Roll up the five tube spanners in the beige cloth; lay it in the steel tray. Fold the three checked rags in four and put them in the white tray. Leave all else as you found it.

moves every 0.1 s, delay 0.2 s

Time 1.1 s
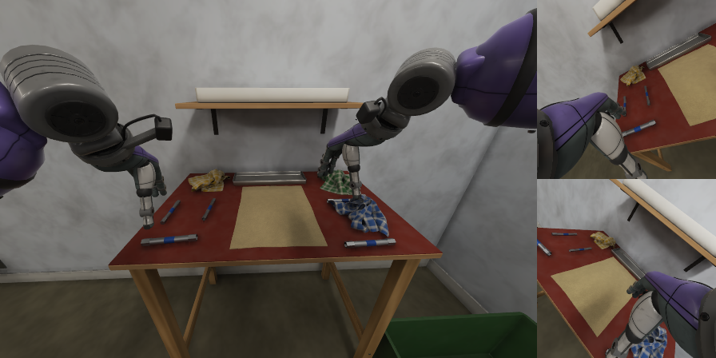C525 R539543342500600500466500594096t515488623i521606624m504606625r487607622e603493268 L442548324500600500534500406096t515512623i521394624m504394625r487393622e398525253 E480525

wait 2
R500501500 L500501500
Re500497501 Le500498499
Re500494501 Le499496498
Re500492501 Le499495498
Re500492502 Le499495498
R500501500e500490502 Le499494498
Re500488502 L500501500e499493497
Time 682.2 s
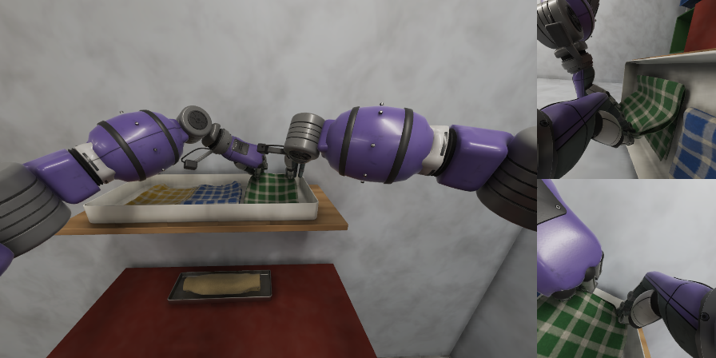C520 R517543379500591542516459590000t517540625i525549625m505549625r487547622e575515293 L490543379517571568403500524000t515458625i524448626m503450626r487453622e420526295 E500520

R500519510494500500500 L500519510494498502500
R501516508494500500500 L500516508495498501500
R500511506495500500500e492501503 L500511505496498501500
R500506502 L500505502
hold
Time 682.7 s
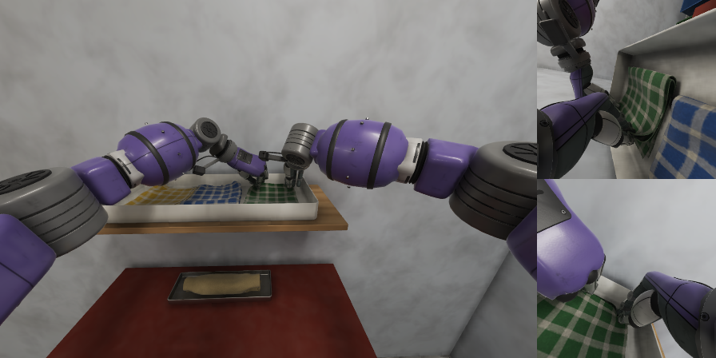C520 R517552384500595531516469594000t517540625i525549625m505549625r487547622e571520296 L490553384513578561402500521000t514458625i524448626m503450626r487453622e429528299 E500520

hold
hold
Rt501524490 L498500501t503475490i495517493
Rt500516493i495492497m499498498r500505500 Lt502485494i496510496m501502497r499494500
R500499500t499500498i496504500m499509500r499515501 L497500501t501503498i497496499m501489499r500489500
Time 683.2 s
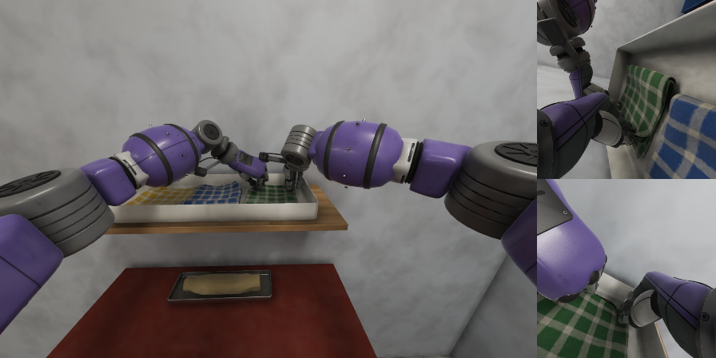C520 R517554385500596529516471594000t517540625i525549625m505549625r487547622e570519297 L490554385512579559402500520000t515458625i524448626m503450626r487453622e430528299 E500520

R501498500t499489499i496509499m499517501r499516500 L496500500t500516499i495483500m501482499r499480500
Rt500487499i498517500m500516500r501510499 L495499500t502518499i499481499m501482499r500485500
R500498500t501487500i498519499m500511500r501507499 L496499500t501517500i498483499r501490500
Rt500494501i500510500m500503500 L497499500t500507500i499493500m500496500r501494500
Rt500499501i500501500 L497499500t500501500i499500500
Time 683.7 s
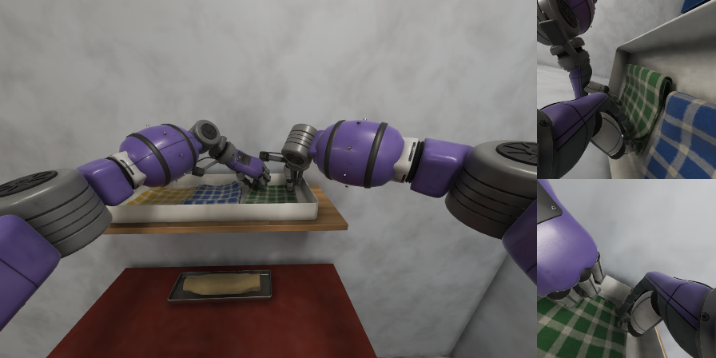C520 R517553385500596529516471594017t515531624i521561625m504564625r487562622e570519296 L488554385512579560402500520025t515472624i522433626m504432625r487434622e430529299 E500520

R499499500
L498499500
R500499500
hold
hold
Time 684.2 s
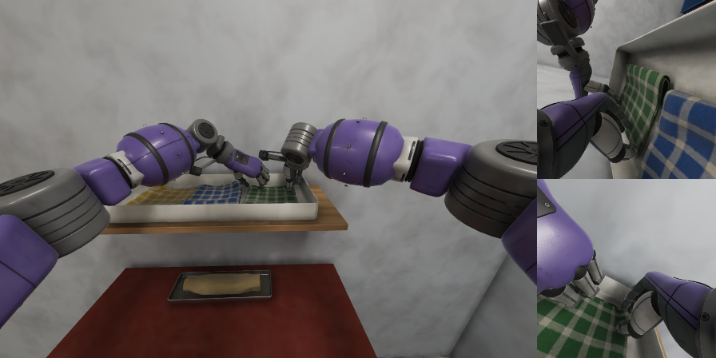C520 R517553385500596529516471594023t515528625i521566626m504566626r488566622e570519296 L487553385512579560402500520030t515476624i521431625m504430625r488430622e429528299 E500520

hold
hold
hold
L501500499
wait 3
R500496500 L495499500
R500490499 L489496499
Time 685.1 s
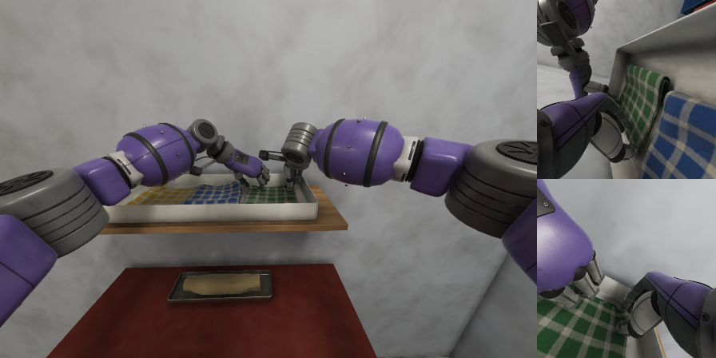C520 R517553385500596529516471594023t515528625i521565626m504566626r488566622e570519296 L487553385512579560402500520030t515476624i521431625m504430625r488430622e429528299 E500520

R500484497 L485491497
R500481494 L484487495
R501480491 L487483492
R502480489 L490480490
R503480488 L492479489
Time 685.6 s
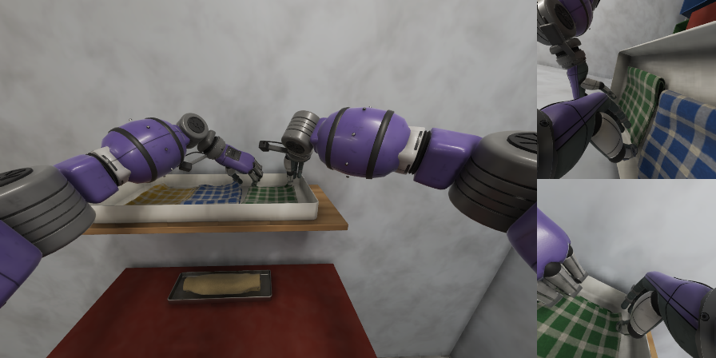C520 R517546383500596529516471594023t515528625i521565626m504566626r488566622e570517296 L481549383512579560402500520030t515476624i521431625m504430625r488430622e425527297 E500520

R503481487 L493479488
R503481485e507486492 L493479486
R503483484 L494480484
R504483483 L494481482
R504485483 L494482483
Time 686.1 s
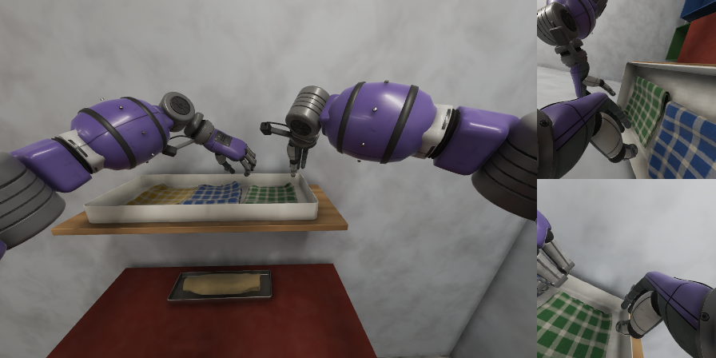C520 R518537377500596529516471594023t515528625i521565626m504566626r488566622e573511293 L477539378512579560402500520030t515476624i521431625m504430625r488430622e419522294 E500520

R504485484 L495482484
R504484484 L495481483e489488490
R504483484 L495481482
R504484483 L494481483
R503488487 L496486486
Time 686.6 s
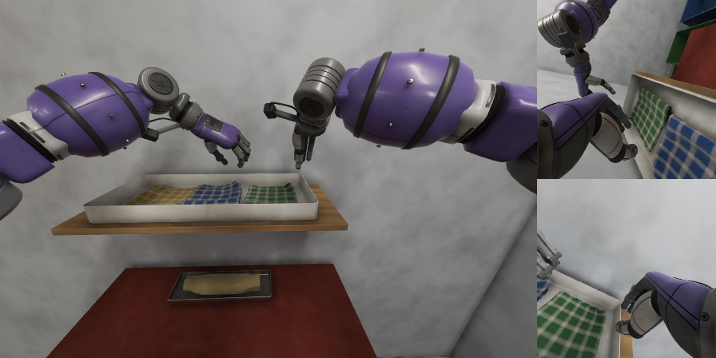C520 R520528367500596530516471594023t515528625i521565626m504566626r488566622e577507288 L474529368512579560402500520030t515476624i521431625m504430625r488430622e412518289 E500520

R503491491 L497490490
R501495495 L498494495
R500498498
hold
hold
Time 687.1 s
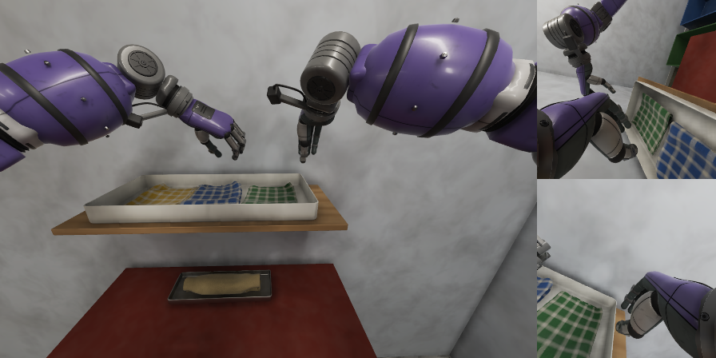C520 R522523362500596529516471594023t515528625i521565626m504566626r488566622e580504286 L472523362512579560402500520030t515476624i521431625m504430625r488430622e409514286 E500520

R501500495t500499500i500502500m500502500r500502500 L499500495t500503500i500497500m500497500r500497500
R502500488t500493500i500507500m500507500r500508500 L496500488t500509500i500491500m500492500r500491500
R503499479t500487500i500513500m500512500r500512500 L493499479t500514500i500486500m500486500r500487500
R504499474t500483500i500516500m500516500r500516500 L491499474t500517500i500483500m500483500r500485500
R505499471t500482500i500517500m500518500r500516500e514495488 L490498471r500488500
R505499471i500512500r500513500e512494488 L490499471
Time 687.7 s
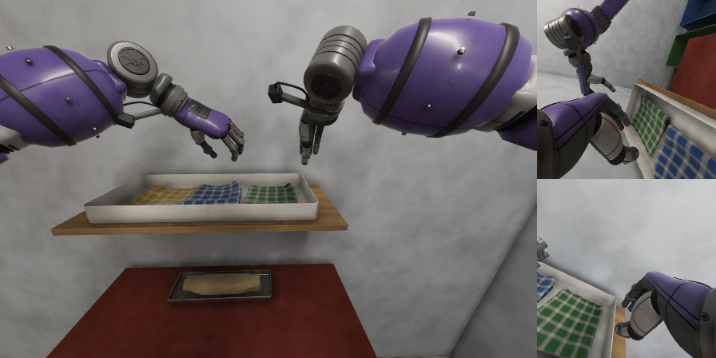C520 R522523358500596530516471594035t515522625i521572626m504572626r488572622e583504284 L471523358512579560402500520045t515483624i521423625m504423625r488422622e405515283 E500520

R505498471e512495488 L490499471t500503500
R505498471r500503500 L490499471499501500500
R504499472 L490499472
R504499473 L491499473
R504499478 L492499478
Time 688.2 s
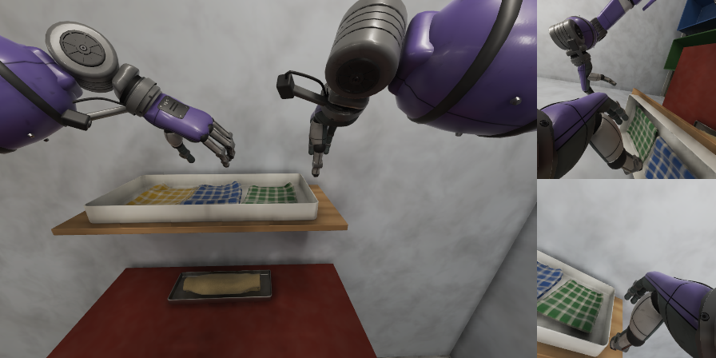C520 R525522343500595530516471594070t515504625i521589626m504590626r488590622e590502278 L465522343512579560402500520070t515496624i521411625m504411625r488410622e394517273 E500520

R503500483 L494499484
L497499492
R500500498
hold
hold
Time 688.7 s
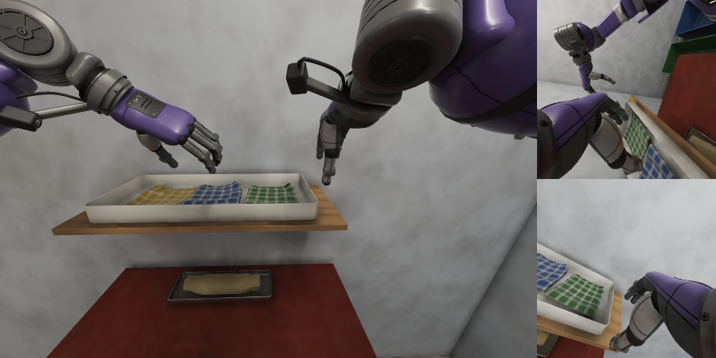C520 R526522332500595530516471594070t515504625i521589626m504590626r488590622e594502275 L462521333513579559402500521070t515496624i521411625m504411625r488410622e389518267 E500520

hold
hold
R500499500
L500501500
hold
hold
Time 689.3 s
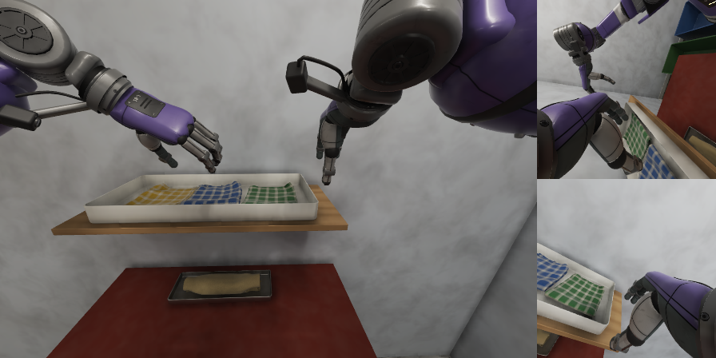C520 R526521332500596529516471594070t515504625i521589626m504590626r488590622e593501275 L462521333513580559402500521070t515496624i521411625m504411625r488410622e389518267 E500520

hold
hold
hold
hold
hold
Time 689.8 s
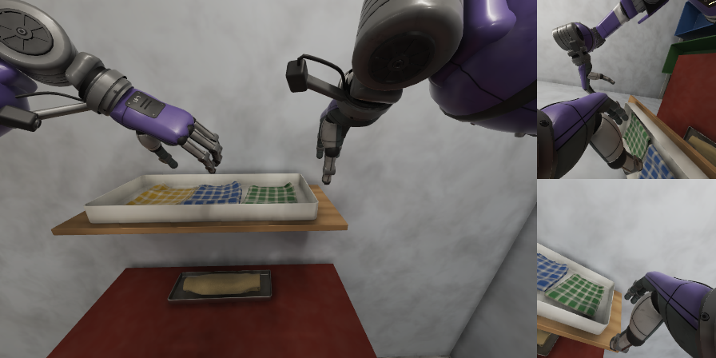C520 R526521332500596529516471594070t515504625i521589626m504590626r488590622e593501275 L462522332513580559402500521070t515496624i521411625m504411625r488410622e389518267 E500520

hold
hold
hold
hold
hold
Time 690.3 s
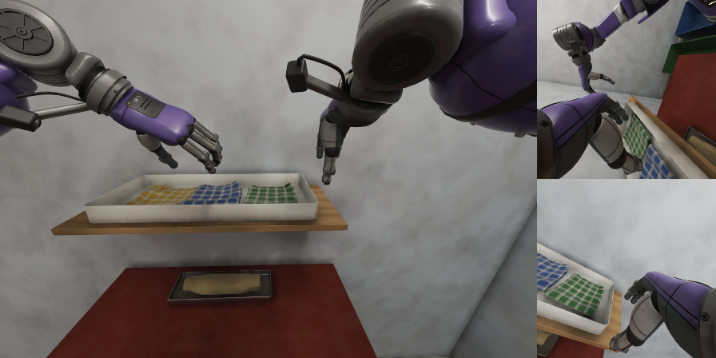C520 R526521332500596529516471594070t515504625i521589626m504590626r488590622e593501275 L462522332513580559402500521070t515496624i521411625m504411625r488410622e389518267 E500520

done
